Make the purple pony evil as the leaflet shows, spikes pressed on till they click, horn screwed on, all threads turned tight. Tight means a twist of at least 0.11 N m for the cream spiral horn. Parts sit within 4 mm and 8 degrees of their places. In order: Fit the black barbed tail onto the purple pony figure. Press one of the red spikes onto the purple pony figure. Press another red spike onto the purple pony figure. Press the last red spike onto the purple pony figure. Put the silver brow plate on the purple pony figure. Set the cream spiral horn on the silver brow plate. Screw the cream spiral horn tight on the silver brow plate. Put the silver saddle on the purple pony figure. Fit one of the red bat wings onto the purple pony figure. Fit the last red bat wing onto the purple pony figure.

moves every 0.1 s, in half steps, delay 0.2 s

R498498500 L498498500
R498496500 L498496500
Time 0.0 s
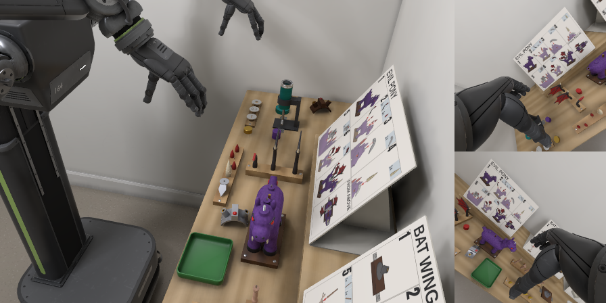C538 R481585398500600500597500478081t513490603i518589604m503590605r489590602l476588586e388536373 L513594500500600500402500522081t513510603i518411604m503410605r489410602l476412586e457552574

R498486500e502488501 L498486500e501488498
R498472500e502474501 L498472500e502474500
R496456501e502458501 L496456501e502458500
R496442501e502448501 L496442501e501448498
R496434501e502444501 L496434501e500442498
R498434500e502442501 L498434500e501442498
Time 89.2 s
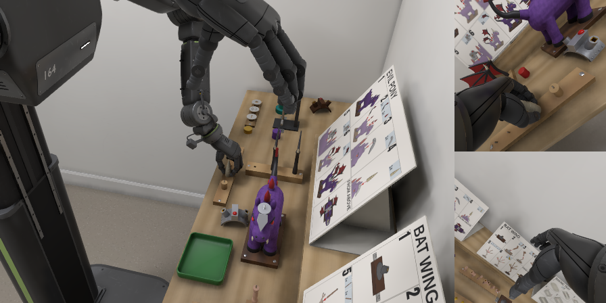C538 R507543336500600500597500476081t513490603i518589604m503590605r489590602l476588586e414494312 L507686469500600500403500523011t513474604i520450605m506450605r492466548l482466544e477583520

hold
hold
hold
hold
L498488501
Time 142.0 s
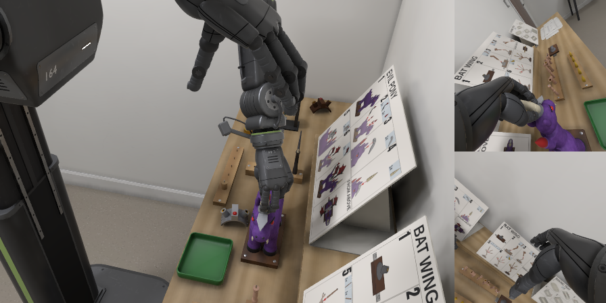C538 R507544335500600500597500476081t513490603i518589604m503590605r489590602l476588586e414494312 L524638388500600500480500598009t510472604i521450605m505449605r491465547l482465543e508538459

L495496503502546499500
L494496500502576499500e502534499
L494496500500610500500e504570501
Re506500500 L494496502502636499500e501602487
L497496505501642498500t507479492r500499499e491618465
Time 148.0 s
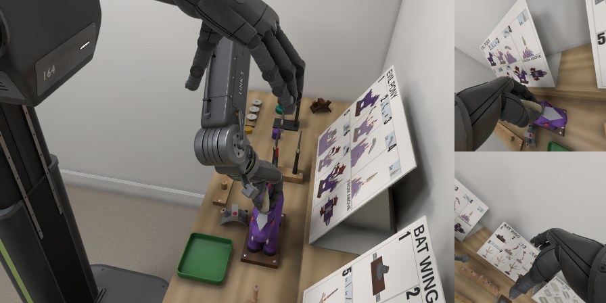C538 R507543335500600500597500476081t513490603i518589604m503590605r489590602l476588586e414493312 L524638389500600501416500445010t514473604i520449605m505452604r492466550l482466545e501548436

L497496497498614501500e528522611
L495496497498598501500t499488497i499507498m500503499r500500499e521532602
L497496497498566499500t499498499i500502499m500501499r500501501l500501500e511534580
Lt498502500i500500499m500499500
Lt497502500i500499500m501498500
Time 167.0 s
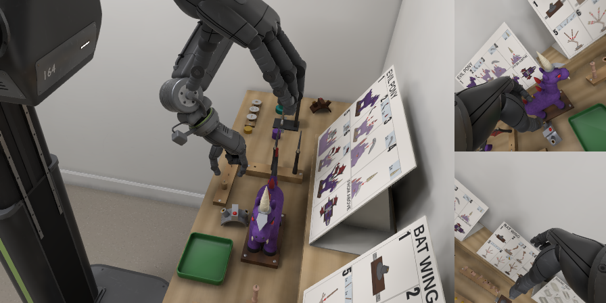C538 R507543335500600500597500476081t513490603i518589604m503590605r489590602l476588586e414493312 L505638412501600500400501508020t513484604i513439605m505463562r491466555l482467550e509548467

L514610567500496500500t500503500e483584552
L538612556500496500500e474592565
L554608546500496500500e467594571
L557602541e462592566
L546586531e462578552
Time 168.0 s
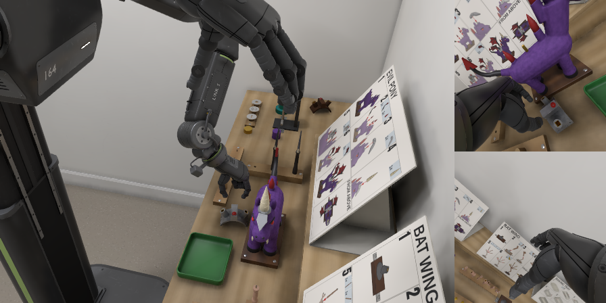C538 R507543336500600500597500476081t513490603i518589604m503590605r489590602l476588586e414494312 L511675431500600500400500504021t513484604i513438605m505463562r491466556l482467550e500579486

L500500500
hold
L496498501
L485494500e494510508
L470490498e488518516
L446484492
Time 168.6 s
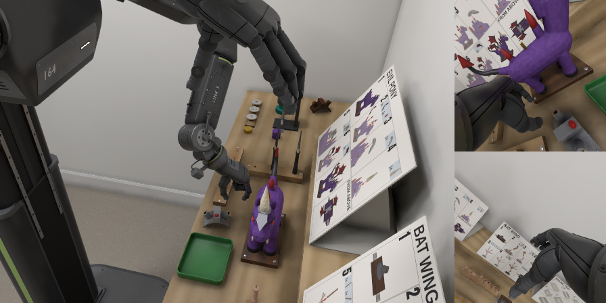C538 R507544335500600500597500476081t513490603i518589604m503590605r489590602l476588586e414493312 L511676431500600500400500504021t513484604i513438605m505463562r491466556l482467550e499580486

L427482489
L435496490
L457512493
L481518497
hold
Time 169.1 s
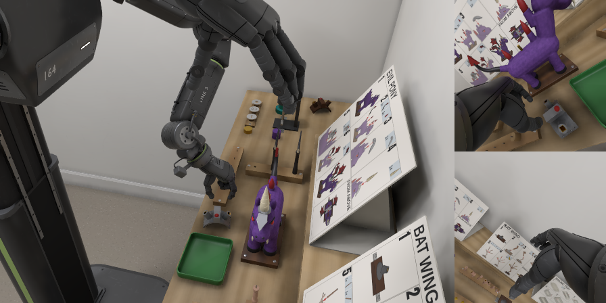C538 R507543335500600500597500476081t513490603i518589604m503590605r489590602l476588586e414494312 L501674430500600500400500504021t513484604i513438605m505463562r491466556l482467550e497584488

hold
hold
hold
hold
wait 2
L500500500
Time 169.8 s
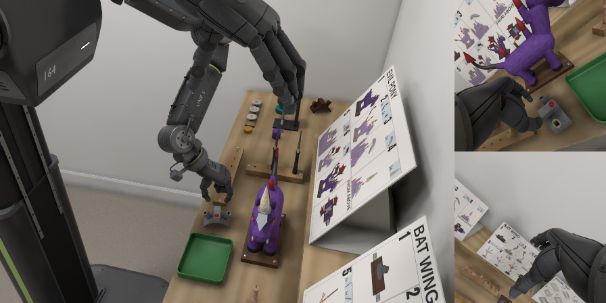C538 R507543335500600500597500476081t513490603i518589604m503590605r489590602l476588586e414494312 L500676429500600500400500504021t513484604i513438605m505463562r491466556l482467550e496586487

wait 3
L499508502
L497518503500498500500
L497532503
L499540502e491520482
L498540501e488522487
L498532501e487520491
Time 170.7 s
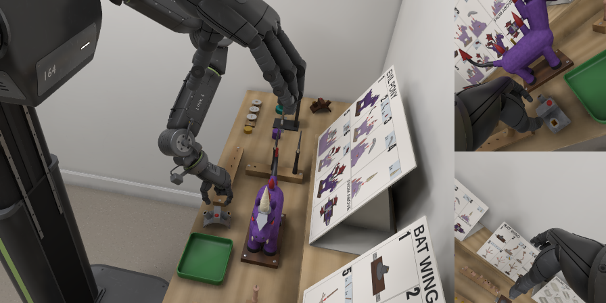C538 R507543335500600500597500476081t513490603i518589604m503590605r489590602l476588586e414494312 L500679429500600500400500503021t513484604i513438605m505463562r491466556l482467550e495587486

L498520501e489516499
hold
L499502502
Lt500498500i500502500
Lt500492500i500507500
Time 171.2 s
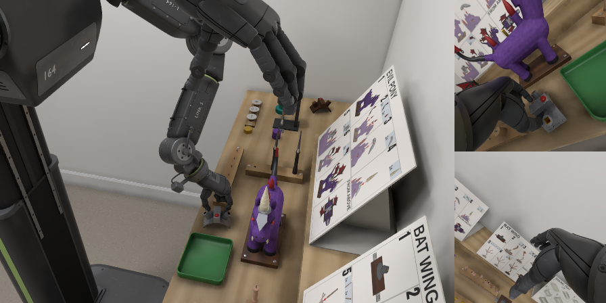C538 R507544335500600500597500476081t513490603i518589604m503590605r489590602l476588586e414494312 L500684429500600500400500503021t513484604i513438605m505463562r491466556l482467550e493591485

Lt500489500i500511500
Lt500489500i500510500
L498500501t500497499i500504499r500500499l501500499
Lt500502500i500501500l501500500
Lt500496499i501507498m500500499l500500499
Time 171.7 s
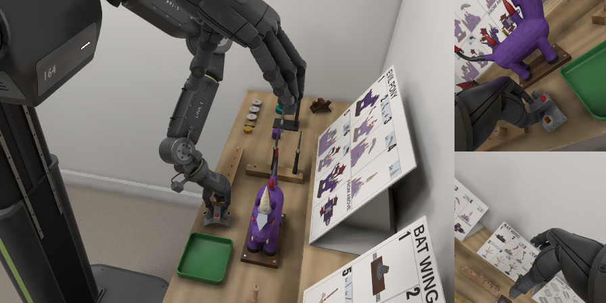C538 R507543335500600500597500476081t513490603i518589604m503590605r489590602l476588586e414494312 L500684429500600500400500503007t513475604i513447605m505463562r491466556l482467550e493591485

Lt501488497i502513496m500500497r500500497l500500498
Lt502483495i503517494
Lm500500497l501500498
Lt502483494i503516494m500500497r500500498l501499498
L499500502r500500498
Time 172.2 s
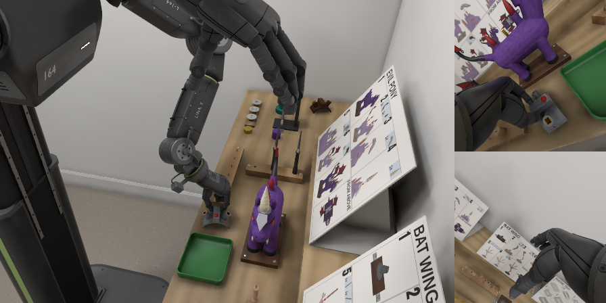C538 R507543335500600500597500476081t513490603i518589604m503590605r489590602l476588586e414494312 L500684429500600500400500503005t513474604i513450605m505463560r491466553l482467548e493591485

Lm500500497r500500498l500500498
Lr500500498l500500498
hold
Lm500500498r500499498l500499498
hold
hold
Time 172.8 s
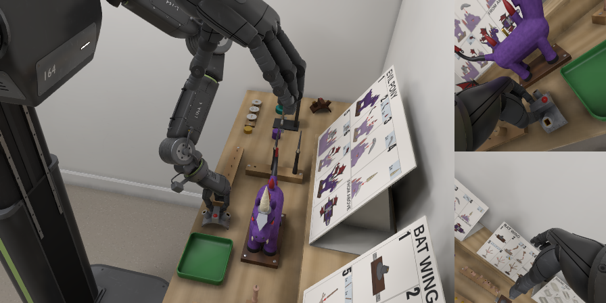C538 R507543335500600500597500476081t513490603i518589604m503590605r489590602l476588586e414494312 L500684429500600500400500503004t513474604i516450605m505463555r492466549l482466545e493591485

L498488501m500499498r500499498l500499499
L500472500
L502440499
L506412498t504484494e525452522
L513390494500502500500e532436527
L524378489500504500500e533428524
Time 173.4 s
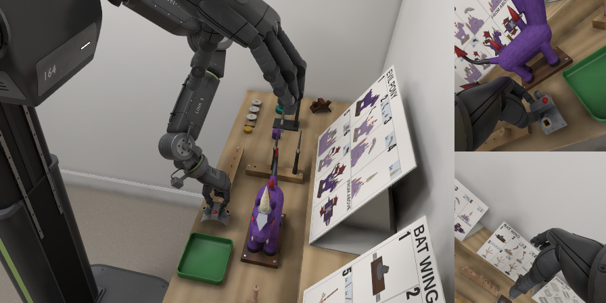C538 R507544335500600500597500476081t513490603i518589604m503590605r489590602l476588586e414494312 L500679429500600500400500503005t512473604i516450605m505462552r492464547l482465543e494590486

L537370484500506500500e533420524
L548368479500508500500e530416521
L562374475499508498500e529414517
L575386470498508499500e525418510
L596412466498508499500e522430498
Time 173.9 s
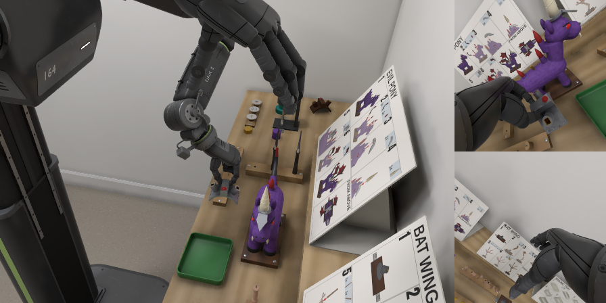C538 R507543335500600500597500476081t513490603i518589604m503590605r489590602l476588586e414494312 L505658427500600500400500506005t514473604i516449605m505462552r492464547l482465543e500576491

L612444462498508501500e519446487
L611486466498508501500e514474475
L594522471
L562540483498504499500
L531542492
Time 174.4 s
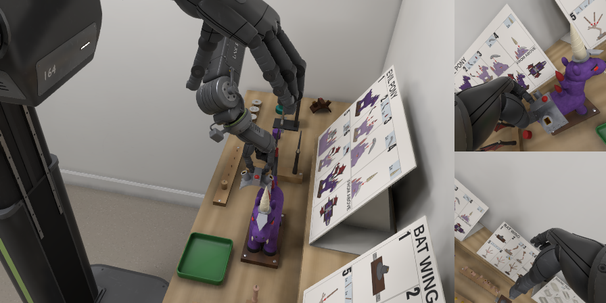C538 R507544335500600500597500476081t513490603i518589604m503590605r489590602l476588586e414494312 L525643420500600499401500512005t514473604i516449605m505462552r492464547l482465543e504563491

L510530499t503485495i500517493r500499500
hold
hold
hold
hold
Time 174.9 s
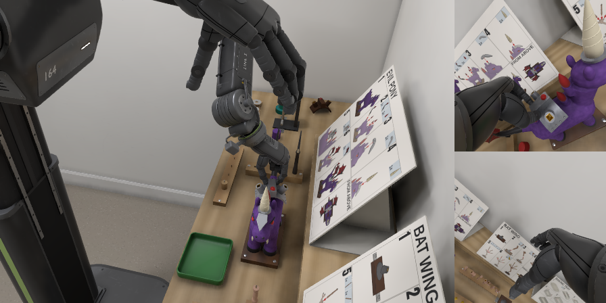C538 R507543335500600500597500476081t513490603i518589604m503590605r489590602l476588586e414494312 L532649418500600498401500513005t516474604i513450605m505462552r492464547l482465543e504566487

hold
L498500501500504500500
L498502501499508498500
L499504502498518499500
L499506502495526497500t500484495i503516494
L499506502495532497500
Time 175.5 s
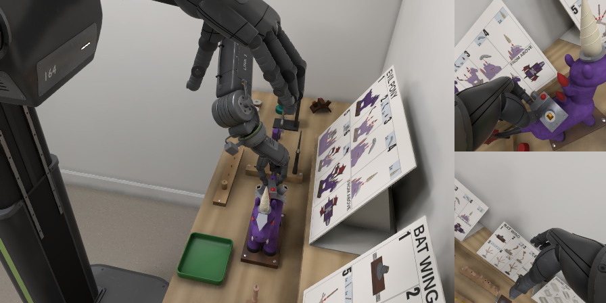C538 R507543335500600500597500476081t513490603i518589604m503590605r489590602l476588586e414494312 L532650418501600498401501515005t516474604i513450605m505462552r492464547l482465543e504567488

L499506502495534497500e497492519
L499504502495528497500
L499504504497522497500t499484494
L499500502498512499500
hold
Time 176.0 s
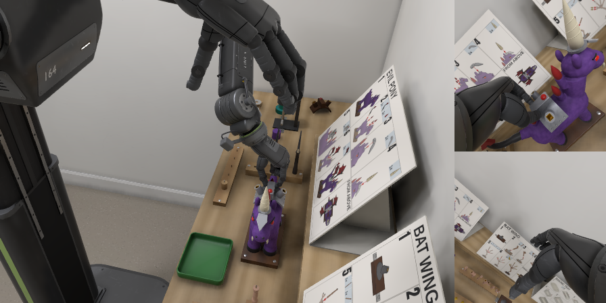C538 R507543335500600500597500476081t513490603i518589604m503590605r489590602l476588586e414494312 L532651418501600495406503533005t515474604i513450605m505462552r492464547l482465543e504566491

hold
hold
L498500501498498501500
L498500501498494501500
L496500501498488499500
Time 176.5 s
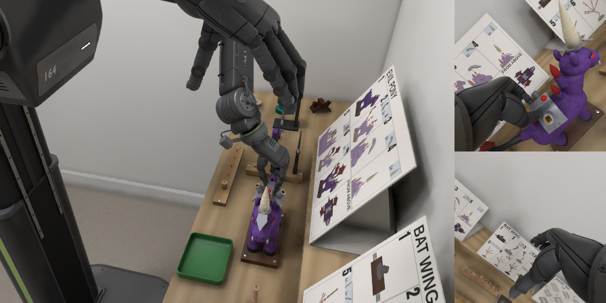C538 R507543335500600500597500476081t513490603i518589604m503590605r489590602l476588586e414494312 L532651418502600494408504538005t514473604i513449605m505462552r492464547l482465543e503566492

L496500501498484499500
L496500501498486499500
L496500501498488501500
L498502501
L498506501500496500500
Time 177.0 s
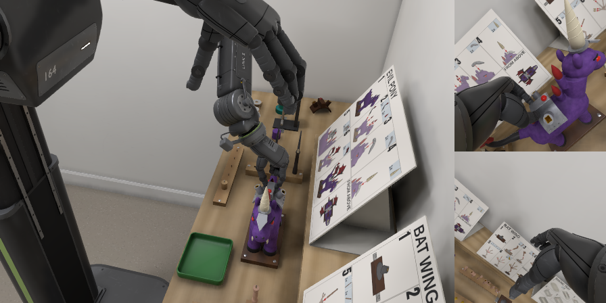C538 R507543335500600500597500476081t513490603i518589604m503590605r489590602l476588586e414494312 L531652418502600493405505531005t514473604i513449605m505462552r492464547l482465543e503567492

L498512501
L498516501
L498518501e499508490
L496518501e499508490
L499516502e500506492
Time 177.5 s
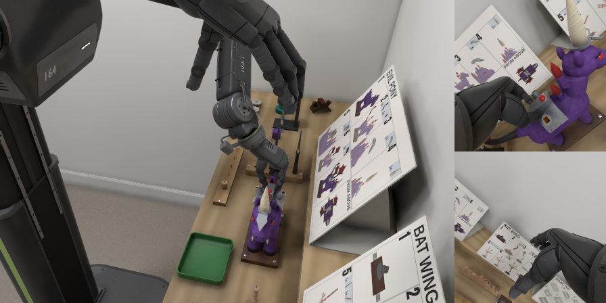C538 R507543336500600500597500476081t513490603i518589604m503590605r489590602l476588586e414494312 L531653418502600493404504529005t513473604i513449605m505462552r492464547l482465543e503569491

L499512502
L499508502
Lt501485495i503518493
hold
hold
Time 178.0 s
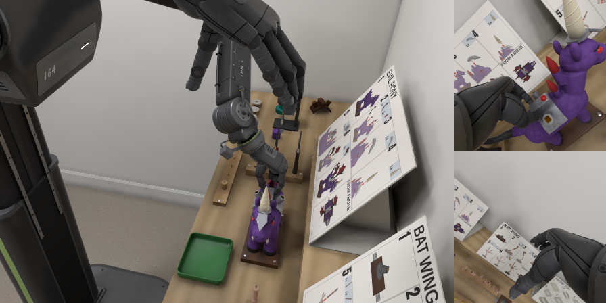C538 R507543335500600500597500476081t513490603i518589604m503590605r489590602l476588586e414494312 L531656418503600493404505529005t513473604i513449605m505462552r492464547l482465543e502570490

L498502501t500489497i501513495
Lt500496499i500505499
Lt500501500i500499500
Li501498500
Lt500502500i500498500
Lt500502500i500498500
Lt500506500i500494500m500500502r500501501l500500501
Lt500507500i500493500m500501505r500500503l500500502
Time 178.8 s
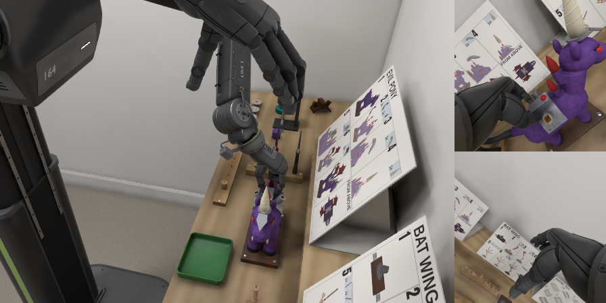C538 R507544335500600500597500476081t513490603i518589604m503590605r489590602l476588586e414494312 L531657418502600493404504529008t514475604i514447605m505462552r492464547l482465543e502570490

Lt499504500i499494500r500501504l500501503
Lt499502500m500500505r500503504l501502504
Lm500500505r500502504l500501502
L499492502m500500505r500501504l500500501
L499484502l500500501
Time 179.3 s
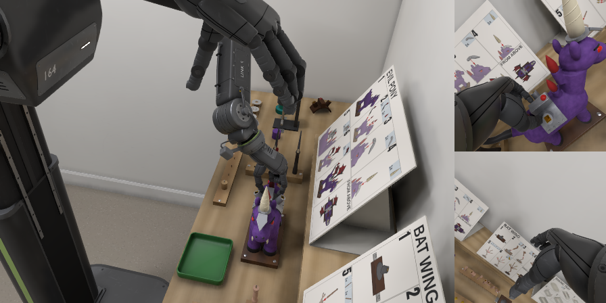C538 R507543335500600500597500476081t513490603i518589604m503590605r489590602l476588586e414494312 L531657418502600493404505529018t513482604i513440606m505463557r492465551l482466546e502570490

L498468501
L498458501r500500501l500500501
L498458501l500500501
L499466502l501501502
L498478501
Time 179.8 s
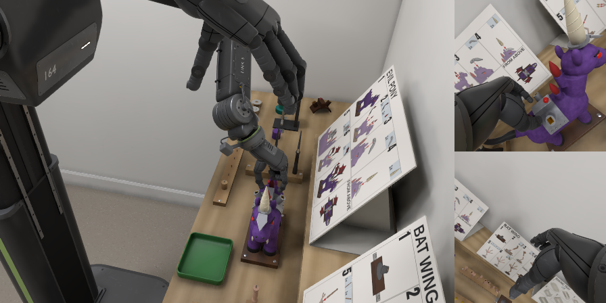C538 R507543335500600500597500476081t513490603i518589604m503590605r489590602l476588586e414494312 L531653418503600493404505529018t513482604i513439606m505463562r492466555l482467548e503568491

L498488501
hold
hold
hold
Lt500501501i500499500m500500501
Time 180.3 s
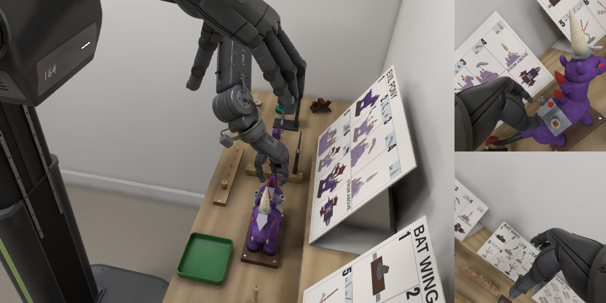C538 R507543335500600500597500476081t513490603i518589604m503590605r489590602l476588586e414494312 L531649418502600493404505529018t513482604i513439606m505463562r492466555l483468550e503566492

Lt500507501i501492501m499500509r500501504l500500501
Lt500517501i502485501m498488529r499499521l501503510
Lt500524499i502477499m497463540r496477543l499492532
Lt500522498i502480498m499451532r497453542l494465540
Li503487498m500463515r499450525l491447526
Lm501480502r501466506l493455506
Lm500490500r501482499l498474494
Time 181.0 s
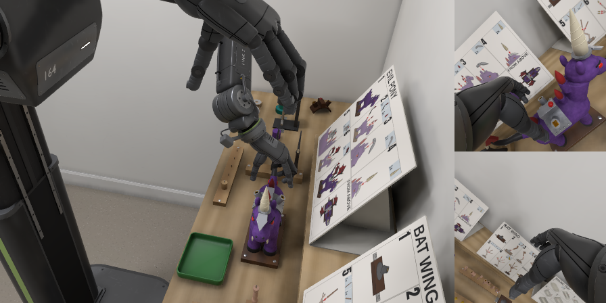C538 R507543335500600500597500476081t513490603i518589604m503590605r489590602l476588586e414494312 L531649418502600493404505529075t512507604i515414605m503425605r489437602l480450589e503566492

Ll501489496
L499492502t500495501i501505501m500507499r500505499l502516503
L499482502t500489501i500511501m500511499r500510499l501515506
L501464512t500486501i500512501m500511500r500510499l501507503e503472512
L501444529502498499500t500487500i500511500m500510500r500510500l500501500e501456527
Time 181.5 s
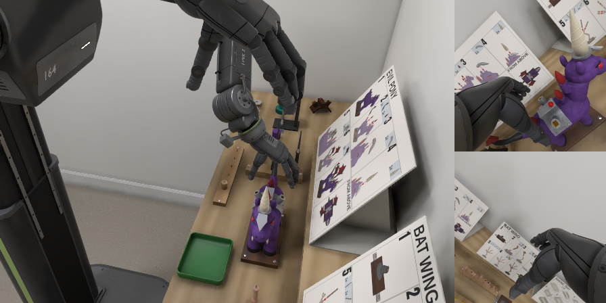C538 R507543335500600500597500476081t513490603i518589604m503590605r489590602l476588586e414494312 L531648418503600493404505529080t513508604i518414605m503416605r490416603l476423590e503566492

L506432552506498498500t500489500i500511500m500512500r500512500l501507500
L509428580508498500500t500488500i500510500m500512500r500512500l500512500
L513442602511498501500t500488500i500511500m500512500r500512500l500510500
L517466618513496501500t500489500i500510500m500505500r500505500l500504500e465454584
L519500623515496500500t500497500i500506500m500505500r500505500l500502500e462474574
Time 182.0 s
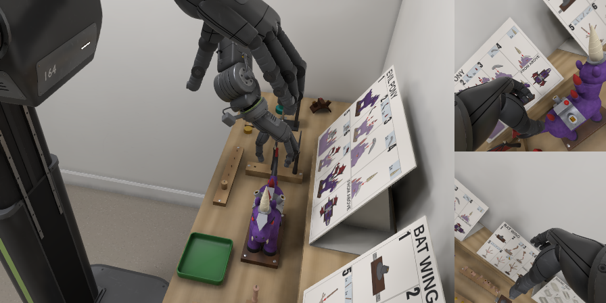C538 R507544335500600500597500476081t513490603i518589604m503590605r489590602l476588586e414494312 L532639424503600495404505528046t513490605i517431606m503432605r490432602l477433592e502558499

L519530623515496500500t500497500i500504500m500504500r500504500l500501500e463494562
L518550620513496501500i500503500m500502500e460512558
L517562618512496499500t501491498i500506498m500502499e458528553
L517564618512496499500t500498500i500501500m500501500
L515566618512496499500t500501500i500498500
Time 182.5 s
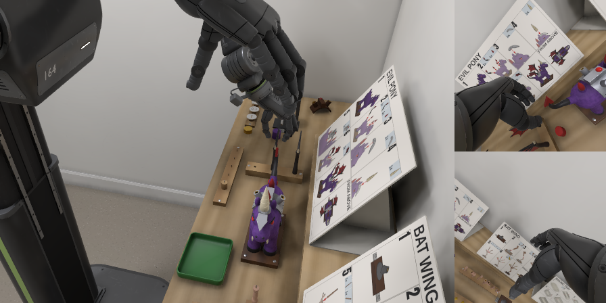C538 R507543336500600500597500476081t513490603i518589604m503590605r489590602l476588586e414494312 L537640450503600504403502526027t512481605i517442606m503441605r490441602l477439592e495554514

L515568608512496499500i500497501
L512572592510498499500t500502500
L507568566508498500500
L504558538
L500540516
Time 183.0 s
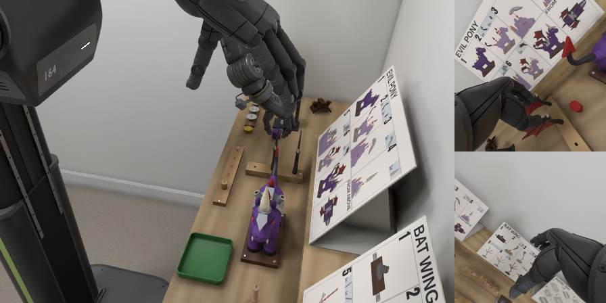C538 R507543336500600500597500476081t513490603i518589604m503590605r489590602l476588586e414494312 L540653471503599511403500524026t513480604i517441606m503442605r490441602l477439592e488559521

hold
hold
hold
hold
hold
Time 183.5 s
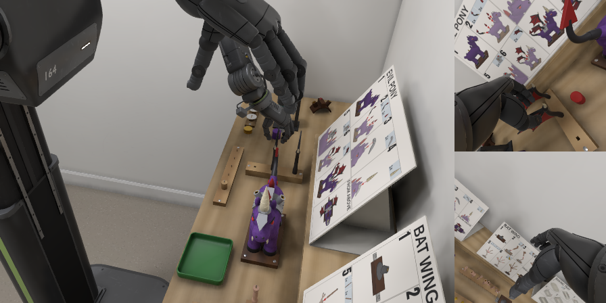C538 R507543336500600500597500476081t513490603i518589604m503590605r489590602l476588586e414494312 L541660475503599513403500523026t513480604i517441606m503442605r490441602l477439592e488563520

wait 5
L499508498e508502490
L499522498e508512485
L499544498e512526476
L498564499e511542470
L496572499e510548466
L498570499e507550465
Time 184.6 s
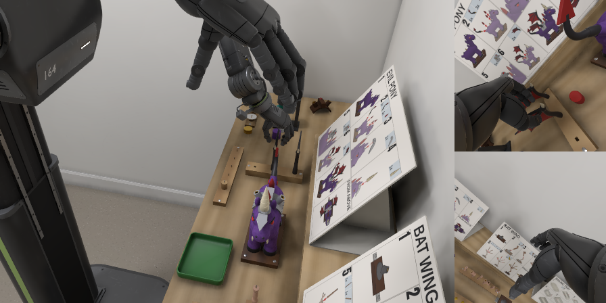C538 R507543336500600500597500476081t513490603i518589604m503590605r489590602l476588586e414494312 L541663474503599513403500523026t513480604i517441606m503442605r490441602l477439592e489565519

L498558499e503542472
L498542501e503532479
L496524499
hold
hold
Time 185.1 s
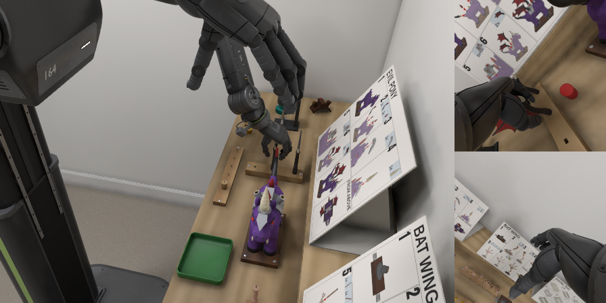C538 R507544336500600500597500476081t513490603i518589604m503590605r489590602l476588586e414494312 L541676474503599513403500523026t513480604i517441606m503442605r490441602l477439592e490573513

L498500501t500498500i500504500m500503500r500503500l500503500
Lt500496500i500506500m500505500r500505500l500505500
Li500506500m500505500r500505500l500505500
Lt500496500i500506500m500505500r500505500l500505500
Lt500497500i500506500m500505500r500505500l500505500
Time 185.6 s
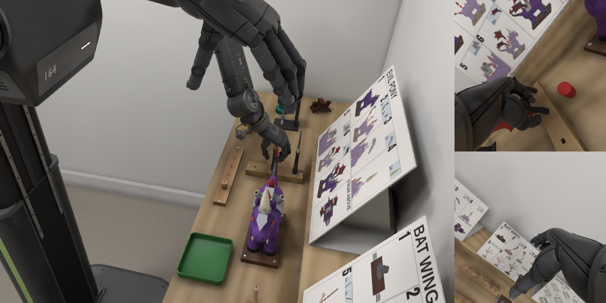C538 R507543336500600500597500476081t513490603i518589604m503590605r489590602l476588586e414494312 L541677474503599513403500523022t513479604i517444606m503444605r490444602l477441592e490574512

Lt500497500i500506500m500505500r500505500l500506500
Lt500496501m500505500r500505500l500505500
Lt500496500
Lt500495500
Lt500496499i500504499r500504500l501504500
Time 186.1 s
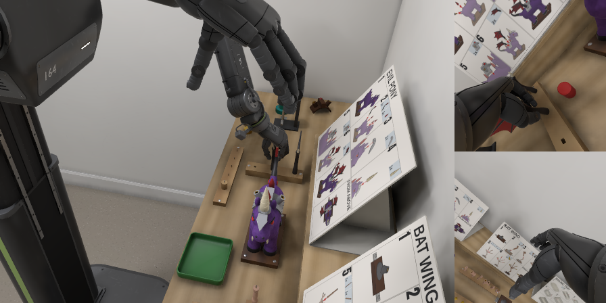C538 R507543336500600500597500476081t513490603i518589604m503590605r489590602l476588586e414494312 L541677474503599513403500523009t513474604i517452606m503451605r490451602l476449592e490574512

Lt500491497i500507497m500502498r500506500l501507500
Lt501489496i500509497m500503498
Lt501491497i500507498r500502499
Lt501489497m500503499r500503498l500502500
Lt501488496i499507497
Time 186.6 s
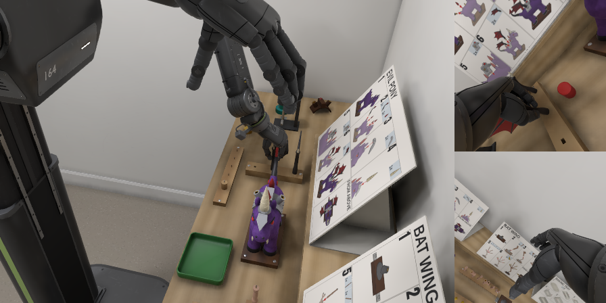C538 R507543336500600500597500476081t513490603i518589604m503590605r489590602l476588586e414494312 L541677474503599513403500523005t513471605i518455605m503454605r490456603l477456592e490574512

L499500502t500487495m500503499
Lt500488496l501502499
Lt500490497i499506498
hold
Lt500489497l500501500
Lt500489497i499505498m500501500r501502499
Lt500490497
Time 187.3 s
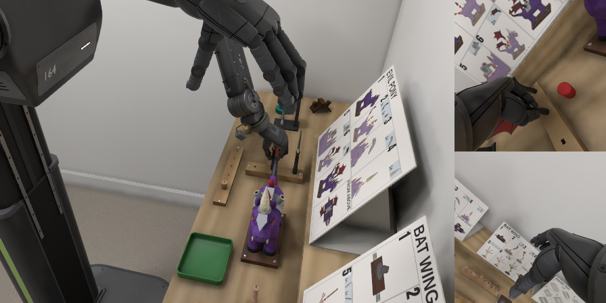C538 R507543335500600500597500476081t513490603i518589604m503590605r489590602l476588586e414494312 L541677474503599513403500523004t513472605i518456605m503454605r489457602l477458592e490574512

Lt500492498i499504499l501501499
L499494502t500493498r500501499
L499482502t499494498i500504499
L504466491t499495499i500503499m501500500
L511448470502500506500t499496499l501500500
L524436442501504512500t499496499i500502499r501500500
L534436410501506520500t499497499i500500499r500499500e548458448
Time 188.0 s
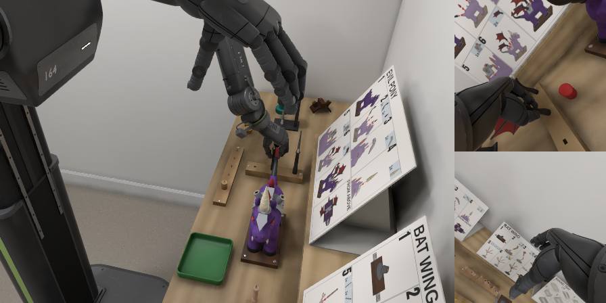C538 R507544336500600500597500476081t513490603i518589604m503590605r489590602l476588586e414494312 L541675474503599513403500523005t513472605i518456606m503453606r490456602l477458592e490573513

L545436389502510524500l499500500e558460424
L550438377503510526500t500497499i500499500e555470413
L544436372503510528500t500494498i500501500m500504498e551472405
L536436370501510529500t501491497i499503499m500505497e547472398
L523434370501510529500i499505499m500505498
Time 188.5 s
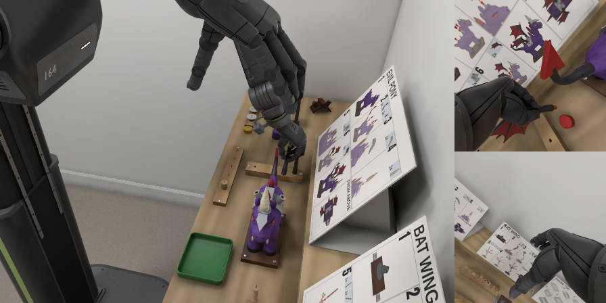C538 R507544335500600500597500476081t513490603i518589604m503590605r489590602l476588586e414494312 L548663456490598515405486527005t513471605i518456605m504452606r490456602l477458592e498566504

L514432368501512529500t501493498i500502499m500501500r500498500l500494500
L502430369501512529500t501494498i500503498
L492430370501510529500t500503502i500496500m500497501r500497500
L483432374501510529500
L480436381501510527500l500499500
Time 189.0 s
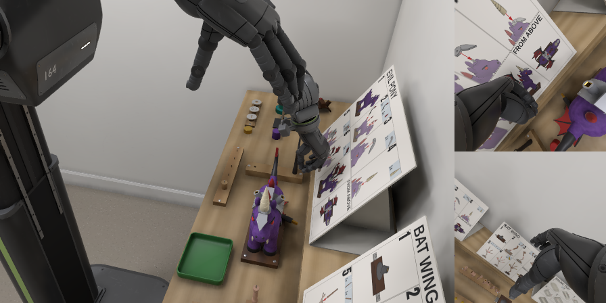C538 R507543335500600500597500476081t513490603i518589604m503590605r489590602l476588586e414494312 L552650430472594518412468534000t513464602i518456605m504456604r490454602l477453592e506561485

L478452404500508523500e502494415
L477476436e502498437
L481494468500502508500e499502465
L487502489
hold
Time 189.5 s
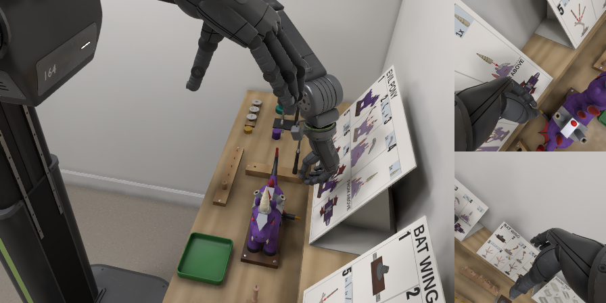C538 R507544335500600500597500476081t513490603i518589604m503590605r489590602l476588586e414493312 L548641410459589520420454538002t513468605i517453605m504454605r490453602l477451592e508559467

hold
L499500502
hold
hold
hold
Lt500504501i501494502m499497501r500501500
